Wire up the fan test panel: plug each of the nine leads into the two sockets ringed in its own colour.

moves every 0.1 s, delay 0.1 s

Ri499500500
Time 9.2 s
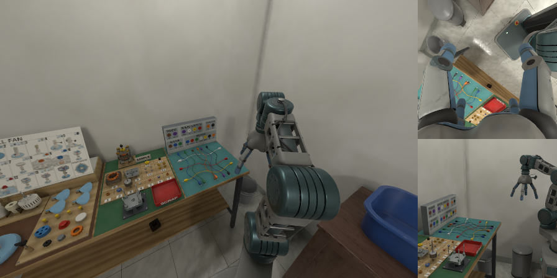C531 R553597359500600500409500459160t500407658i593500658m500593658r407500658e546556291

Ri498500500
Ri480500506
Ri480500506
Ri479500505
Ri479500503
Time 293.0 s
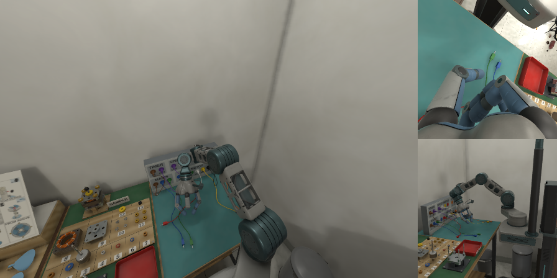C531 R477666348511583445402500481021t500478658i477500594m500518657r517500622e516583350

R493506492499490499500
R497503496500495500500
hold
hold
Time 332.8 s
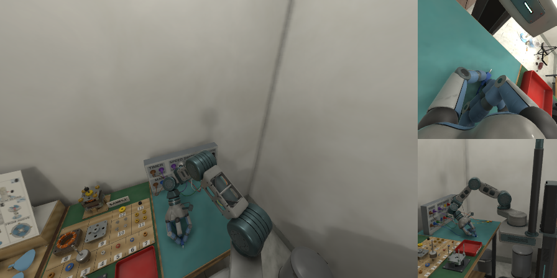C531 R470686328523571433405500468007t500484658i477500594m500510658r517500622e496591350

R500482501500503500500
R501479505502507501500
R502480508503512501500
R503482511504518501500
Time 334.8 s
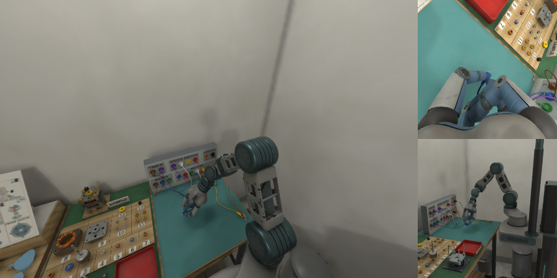C531 R474669354445583485474500597007t500484658i477500594m500510658r517500622e538562329

R505505509500529505500e509497486
R505504508501529505500e509500484
R505504508501529505500e506502483
R503505509502529505500e501501481
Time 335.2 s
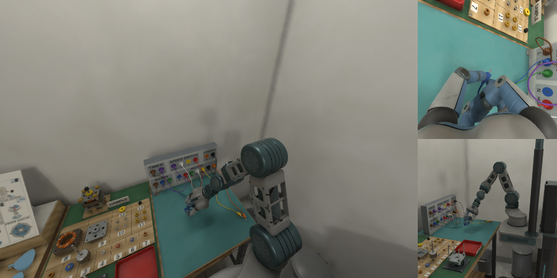C531 R476671358439579509516500599007t500484657i477500594m500510658r517500622e542561323

R501506510502529504500e495501481
R499505510502529503500e487503480
R497505511503529503500e479504482
R495506513503529502500e471506485
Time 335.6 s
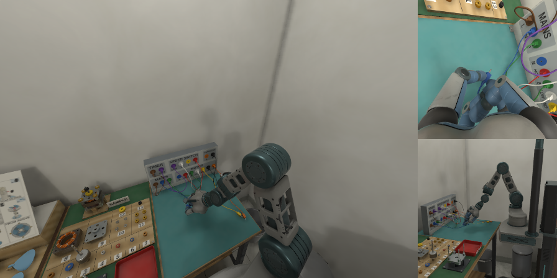C531 R477673363444575536554501584007t500484657i477500594m500510658r517500622e540562316

R492505515503528502500
R490504520503525501500
R487502524502521500500
R486501528501515500500
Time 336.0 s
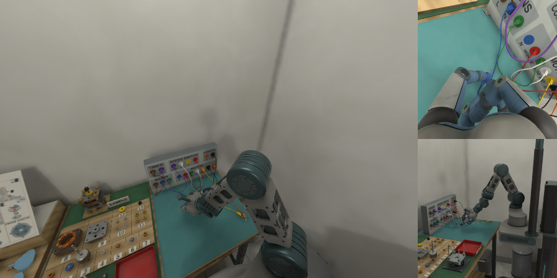C531 R475675370459572557582501558007t500484657i477500594m500510658r517500622e527565312

R485499531501510500500
R484496533501507500500
R484493533501504500500
R485490531501502500500
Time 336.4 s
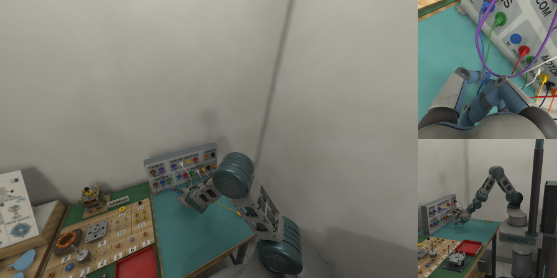C531 R469675382469571564590500543007t500484657i477500594m500510658r517500622e519569316

R486489529500502500500
R487490527
R487492526500501500500
R489494523
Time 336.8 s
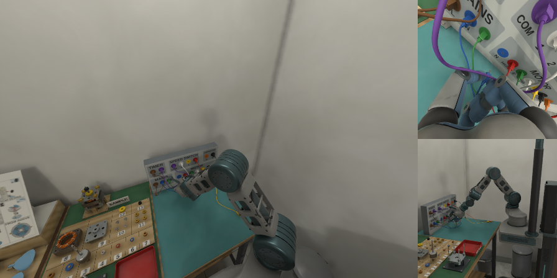C531 R463671395471571565592500540007t500484657i477500594m500510658r517500622e517571322

R491495519
R493497513
R496498508
R498499504
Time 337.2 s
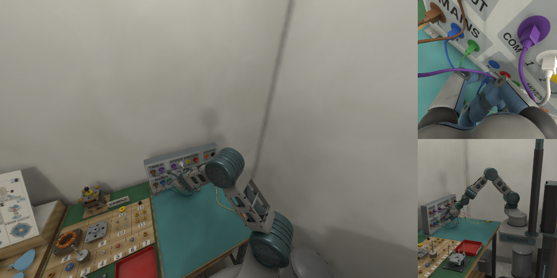C531 R460669403472571565592500540007t500484657i477500594m500510658r517500622e515572326

hold
R500500500
hold
hold
R498500503500501500500
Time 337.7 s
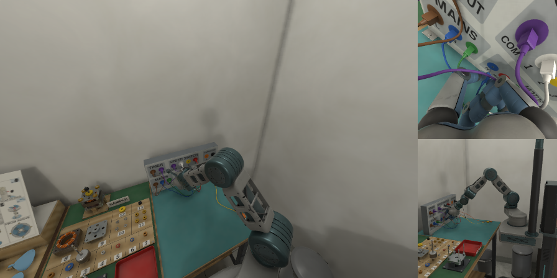C531 R459669404472571565592500540007t500484657i477500594m500510658r517500622e515573327

R497500506500502500500
R497500507
R498499505
R498499503
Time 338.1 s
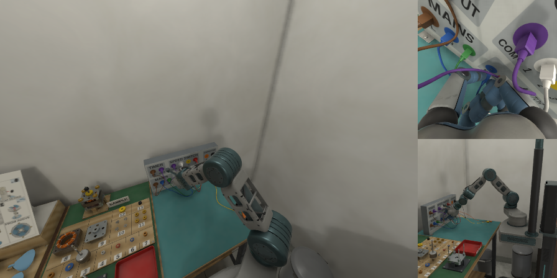C531 R458669406473571565592500538007t500484657i477500594m500510658r517500622e514573328

R499500501
hold
hold
hold
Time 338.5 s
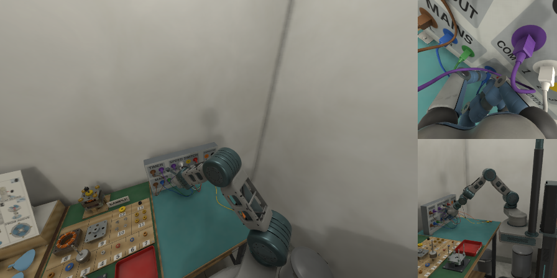C531 R458669406473571565592500538007t500484657i477500594m500510658r517500622e513574328

R497501504
R496502508
hold
R498500505
hold
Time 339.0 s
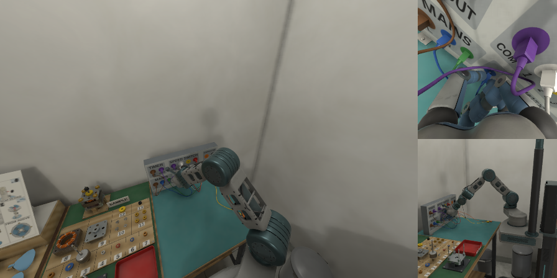C531 R457669408473571565592500538007t500484657i477500594m500510657r517500622e512574330

hold
hold
Rt500489500m500508501
Rt500487498m500508500
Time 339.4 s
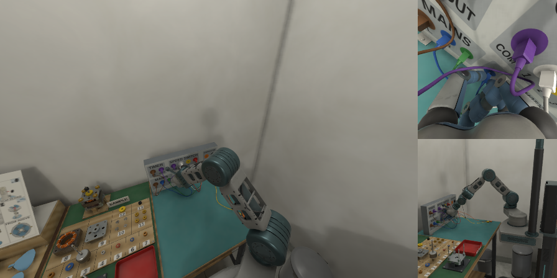C531 R457669408473571565592500538007t500484657i477500594m500510657r517500622e512574330

Rt500488497m500508500
Rt500496500m500506500
R500500499t500503502m500502500
Rt500506502
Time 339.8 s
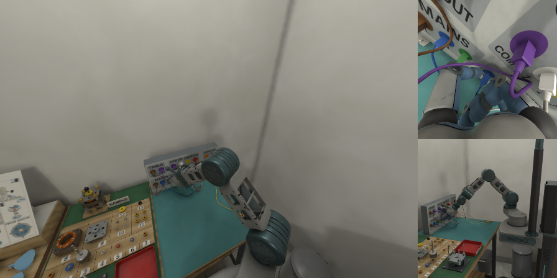C531 R457669409473571565592500538027t500472655i477500594m500518657r517500622e512575330

Rt500505501
hold
hold
hold
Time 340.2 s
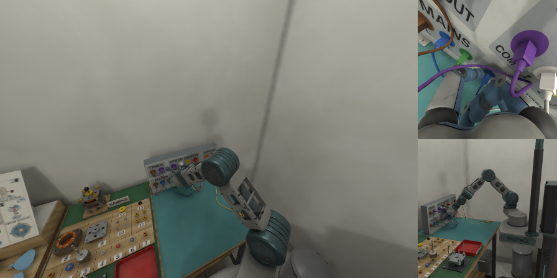C531 R457669409473570565592500538022t500478657i477500594m500518657r517500622e512575330

R501501498
R502502496500499500500
R503503492500497500500
R503503490500497499500
R503503491500497500500
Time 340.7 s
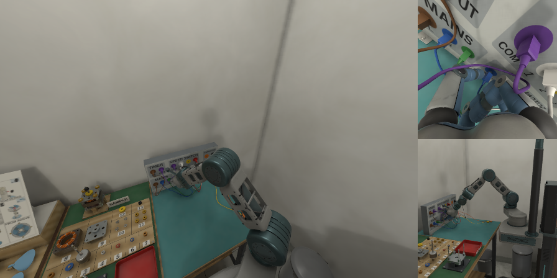C531 R457670407471570565592500540022t500478657i477500594m500518657r517500622e513574329

R501503494
R502502497
hold
R500500500
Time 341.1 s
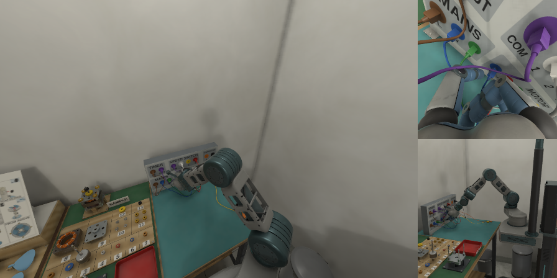C531 R458671404470570564591500542022t500478657i477500594m500518657r517500622e514574328

R500500500
hold
R500500500
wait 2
Rt500504500m500495500
Rt500514500m500490499
Rt500514499m500490498
Rm500491498
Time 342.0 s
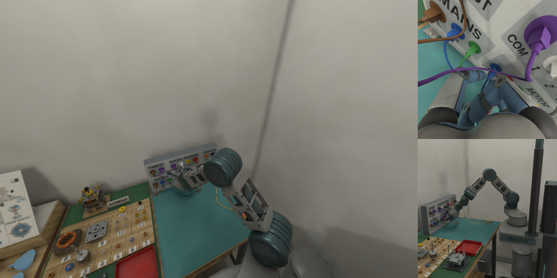C531 R458671404470570564591500542007t500486658i477500594m500512657r517500622e514574328

Rt500505499m500494498
Rt500506498m500490496
Rt500508497m500487493
Rt500510495m500484490
Rt500511494m500483490
Rt500512492m500483489
Rt500512491
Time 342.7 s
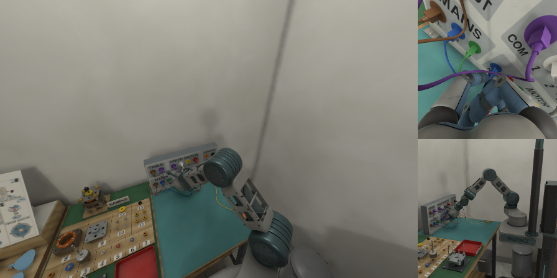C531 R458671404470570564591500542000t500491658i477500594m500509657r517500622e514574328

hold
hold
R498499503
R497498507
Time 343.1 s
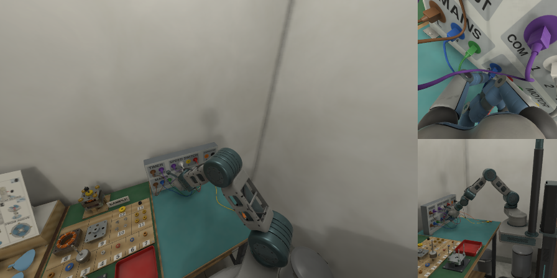C531 R458671404470570564591500542000t500490656i477500594m500508656r517500622e514574328

R495497510
R494498513500500500500t500503501m500496499
R493498516t500504501m500493498
R492498517t500507501m500491497
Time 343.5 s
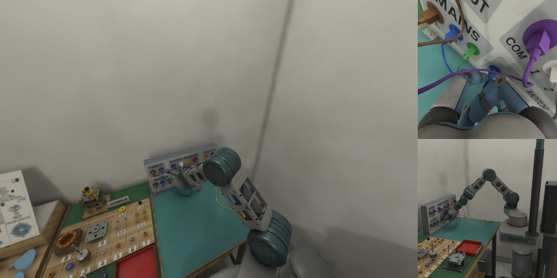C531 R457671406470572563590500543000t500490657i477500594m500509656r517500622e513574330

R494497513t500508498m500486493
Rt500508497m500483491
Rt500507494m500482490
hold
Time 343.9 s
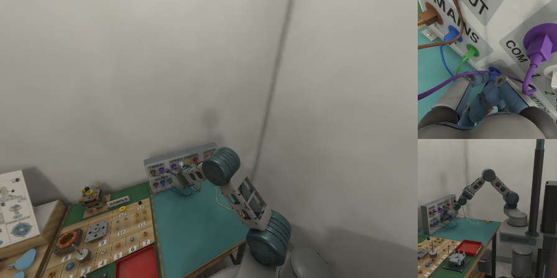C531 R456671407470572562590500543000t500492659i477500594m500511658r517500622e512575331

hold
hold
Rt500489498m500508500
hold
Rt500489498m500508500
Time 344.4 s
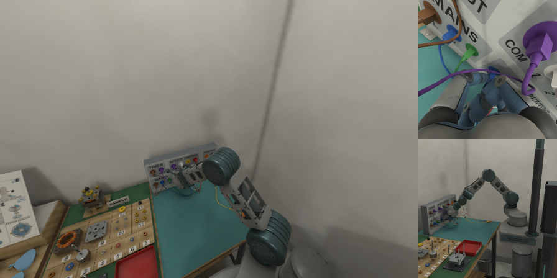C531 R457671407471572563590500543001t500489656i477500594m500509656r517500622e512575331

Rt500489500m500508500
Rt500495502m500504501
Rt500500503m500501501
Rm500498501
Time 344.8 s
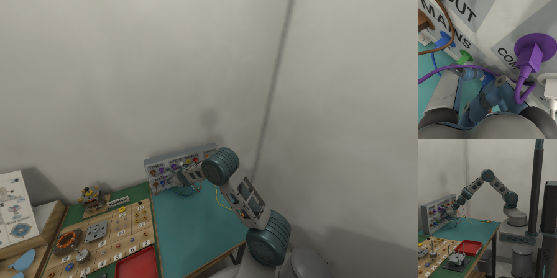C531 R456670410470571564590500543026t500475656i477500594m500519657r517500622e512575332

Rm500496501
hold
Rm500499500
Rm500501500
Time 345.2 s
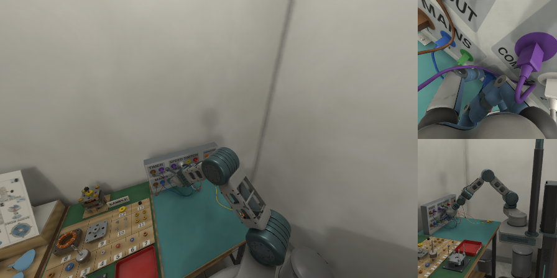C531 R456670410470571564590500543020t500477658i477500594m500516658r517500622e512575331

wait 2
R501498497
R503494493
R507490486
R511487479
